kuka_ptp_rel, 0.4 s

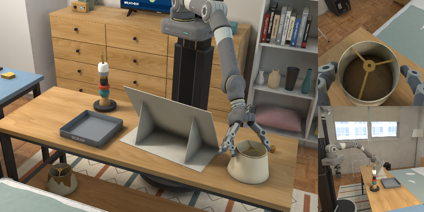R joints -54 81 -7 52 76 6 17, 610 706 108, 45 57 -69, 79 -61 1, 130, tips 0 -80 178, 30 120 161, 0 73 181, -30 117 164. Torso joints 831. Base. Camera 1821 1106 940, -72 -51 -47, -59 81 3

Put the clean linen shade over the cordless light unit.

PTP_REL {A1 0.03, A2 0.05, A3 0.04, A4 -0.07, A5 -0.06, A6 -0.02, A7 0.03}
GRIP(147.3)
SET_thumb({thumb_x 0.0, thumb_y 2.2, thumb_z 0.2})
SET_middle({middle_x 0.0, middle_y -3.2, middle_z 1.0})
SET_ring({ring_x 0.0, ring_y -1.1, ring_z 1.3})
